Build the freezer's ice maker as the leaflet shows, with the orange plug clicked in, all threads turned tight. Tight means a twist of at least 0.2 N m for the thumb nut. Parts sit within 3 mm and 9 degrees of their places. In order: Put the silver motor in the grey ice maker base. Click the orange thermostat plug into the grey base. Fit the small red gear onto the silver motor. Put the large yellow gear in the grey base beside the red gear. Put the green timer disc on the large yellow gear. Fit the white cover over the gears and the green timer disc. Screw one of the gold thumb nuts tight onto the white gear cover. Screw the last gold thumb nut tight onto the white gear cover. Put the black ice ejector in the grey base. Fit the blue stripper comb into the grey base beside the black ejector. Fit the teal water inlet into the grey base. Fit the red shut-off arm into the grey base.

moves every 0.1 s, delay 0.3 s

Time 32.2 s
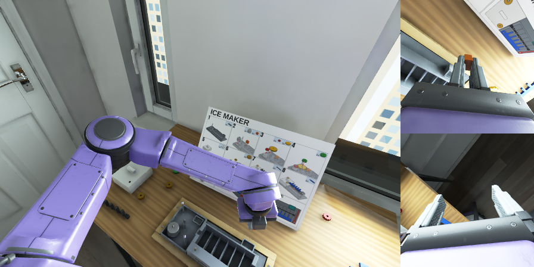C539 R646606241535593512531500405094e602575157 L531646319515598510598484508015e443568325

L441494513491461503500
L441495512490461505500
L442499511489461508500
L445506510490464509500
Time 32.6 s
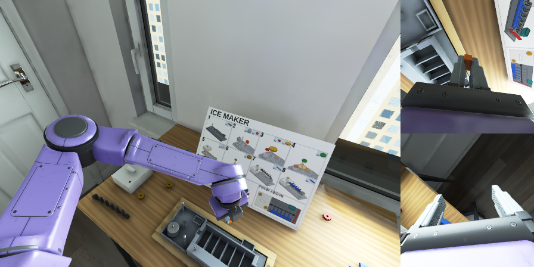C539 R646606241535593512531500405094e602575157 L513644324512599510586485549015e425568324

L459517507492473508500
L475526505495484505500
L489523502
L496515501
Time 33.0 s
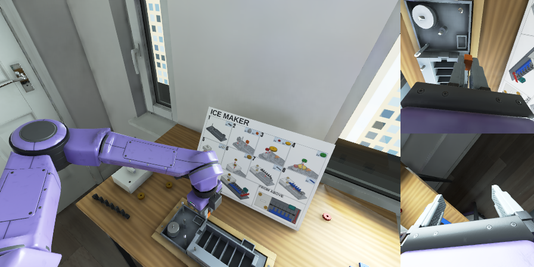C539 R646606241535593512531500405094e603575157 L496644327502600502560497580015e414568321

hold
hold
hold
hold
